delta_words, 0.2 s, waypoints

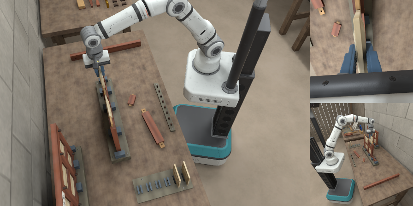R -261 971 840, 0 100 0, -96 0 -27, 15. Base. Camera 1334, 0 82 57, 100 0 0

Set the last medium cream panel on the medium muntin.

R down 11 close 7
